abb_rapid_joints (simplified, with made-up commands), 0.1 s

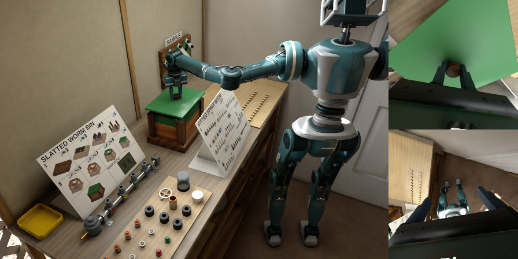R joints 144 25 -113 89 -43 96 -124, 404 -103 1332, 0 0 -100, 0 -100 0, 110. L joints 91 125 -86 74 -92 95 -31, 61 739 1078, -1 0 -100, 35 -94 0, 31. Torso joints 492. Base. Camera -1241 632 1835, 80 1 -59, 1 -100 -1
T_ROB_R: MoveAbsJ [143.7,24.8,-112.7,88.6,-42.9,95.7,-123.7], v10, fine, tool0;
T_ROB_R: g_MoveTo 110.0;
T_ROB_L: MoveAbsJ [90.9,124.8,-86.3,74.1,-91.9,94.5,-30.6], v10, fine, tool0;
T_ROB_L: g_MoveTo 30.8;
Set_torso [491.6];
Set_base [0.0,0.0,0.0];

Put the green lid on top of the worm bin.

T_ROB_R: MoveAbsJ [143.7,24.9,-112.8,88.7,-42.9,95.7,-123.8], v10, fine, tool0;
T_ROB_L: MoveAbsJ [91.0,124.9,-86.5,74.3,-91.9,94.4,-30.6], v20, fine, tool0;
T_ROB_L: g_MoveTo 0.2;
